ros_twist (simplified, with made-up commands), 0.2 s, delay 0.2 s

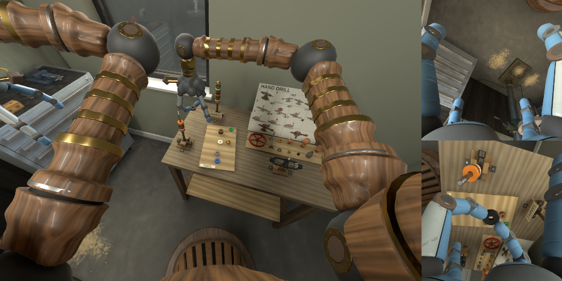R 726 18 258, 0 0 -100, 59 -81 0, 24, tips 0 -24 163, 129 0 171, 0 20 163, -120 0 176. L 489 532 427, 5 1 -100, -56 -83 -4, 195, tips 0 110 179, 110 0 179, 0 -110 179, -110 0 179. Camera 113 -7 761, 61 -7 -79, -10 -99 0

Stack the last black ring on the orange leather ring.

right_twist: {linear: {x: -0.064, y: 0.141, z: 0.035}, angular: {x: 0.00, y: 0.00, z: 0.00}}
right_gripper: {position: 0.010}
right_thumb: {thumb_x: 0.000, thumb_y: 0.000, thumb_z: 0.000}
right_index: {index_x: 0.000, index_y: 0.000, index_z: 0.000}
right_middle: {middle_x: 0.000, middle_y: 0.000, middle_z: 0.000}
right_ring: {ring_x: 0.000, ring_y: 0.000, ring_z: 0.000}
left_twist: {linear: {x: -0.001, y: 0.002, z: -0.001}, angular: {x: 0.00, y: 0.00, z: 0.00}}
left_gripper: {position: 0.195}
left_thumb: {thumb_x: 0.000, thumb_y: 0.000, thumb_z: 0.000}
left_index: {index_x: 0.000, index_y: 0.000, index_z: 0.000}
left_middle: {middle_x: 0.000, middle_y: 0.000, middle_z: 0.000}
left_ring: {ring_x: 0.000, ring_y: 0.000, ring_z: 0.000}
